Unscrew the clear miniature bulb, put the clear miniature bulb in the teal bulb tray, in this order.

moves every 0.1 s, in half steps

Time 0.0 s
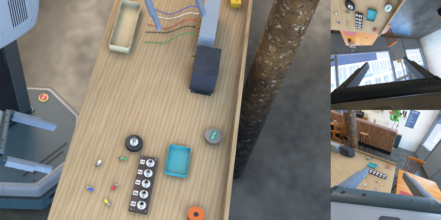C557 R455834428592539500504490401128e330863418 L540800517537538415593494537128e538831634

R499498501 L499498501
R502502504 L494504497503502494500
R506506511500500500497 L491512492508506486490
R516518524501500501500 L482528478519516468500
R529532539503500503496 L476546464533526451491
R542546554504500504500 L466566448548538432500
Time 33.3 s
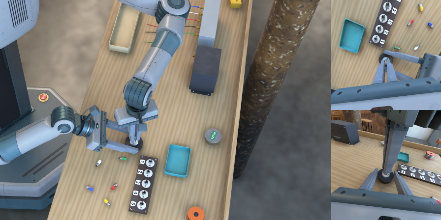C557 R513907477587550503503500400058e378907457 L511901477500600500411500455008e536831558

L499498501500342500500
L499498501500342500500
L499498501500342500500
L499498501500342500500
L499498501500340500500
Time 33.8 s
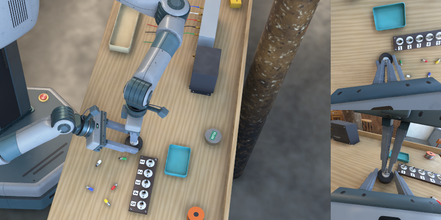C557 R513907477587550503503500400058e378907457 L511900477500600500495500400008e536833558

L499498501501340499500
L499498501501340499500
L499498501500340500500
L499498501500340500500
L499498501500342500500
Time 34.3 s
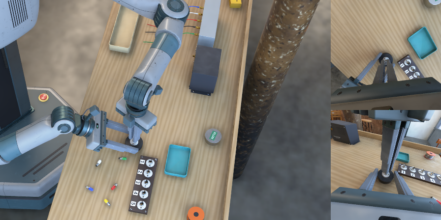C557 R513907477587550503503500400058e378907457 L511900477500600500584500447008e535836558

L497498503500342500500
L497498503500342500500
L497498503500340500500
L497498503500340500500
L497498503501340501500
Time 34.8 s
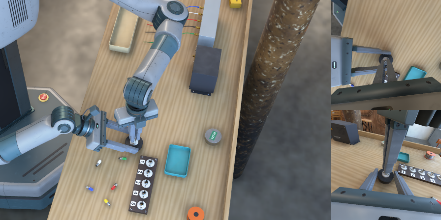C557 R513907477587550503503500400058e378907457 L511900477500600499588500547008e535840558

L497498500501342501500
L497498500501342501500
L497498500500342500500
L497496500500340500500
L497496500500340500500e493518493
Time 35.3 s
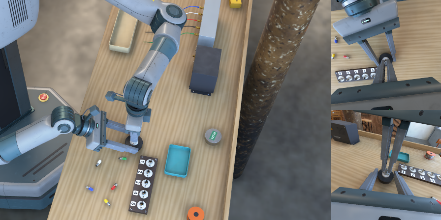C557 R513907477587550503503500400058e378907457 L511900477500600500503500600008e533844558

L497496500500342500500
L499496501500354500500
L499494501500374500500
L499494501500410500500
hold
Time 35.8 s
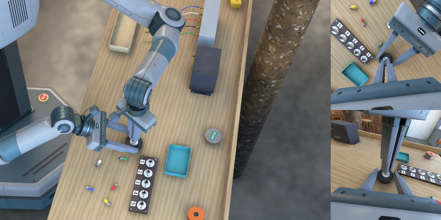C557 R513907477587550503503500400058e378907457 L511900477500600500426500567008e532847558

hold
hold
hold
hold
L497494500
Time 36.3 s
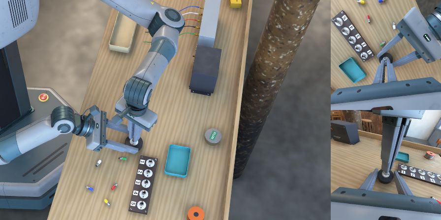C557 R513907477587550503503500400058e378907457 L511899477500600500417500555008e532848557

L497488500
L497482500
R499498501500500500516 L499474501500504500500
L506464500500528500500
R497496500 L517454497496556499500
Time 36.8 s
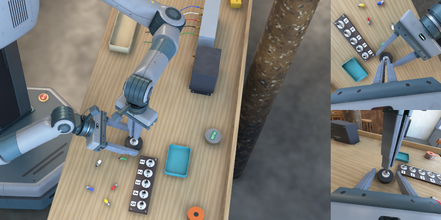C557 R513907477587550503503500400074e379907457 L511895476500600500421500561008e533846557

R486484500 L538452486484588493500
R472470501 L557456477471610487500
R456450500 L573466467456622474500
R445434500e484482468 L584476461443626465500
R442418500e489476462 L588486457432626449500
